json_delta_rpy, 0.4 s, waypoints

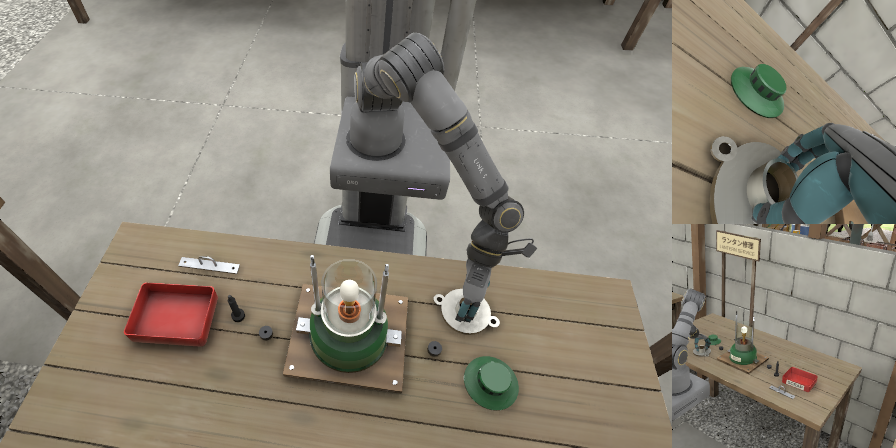R 460 236 28, 0 0 -100, 95 -31 0, 39, tips 13 13 104, 18 64 105, 3 65 105. Base. Camera 907 44 868, -59 -11 -80, -15 99 -2

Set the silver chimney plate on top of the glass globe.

{"arm": {"position": {"x": -0.1, "y": -0.1, "z": 18.0}, "grip": 0.30, "thumb": {"thumb_x": 0.4, "thumb_y": 10.9, "thumb_z": -1.3}, "index": {"index_x": -0.3, "index_y": -7.3, "index_z": -0.9}, "middle": {"middle_x": 0.1, "middle_y": -4.2, "middle_z": -0.7}}, "base": {"forward": 0.1, "left": -0.1, "turn_left": 0.0}}
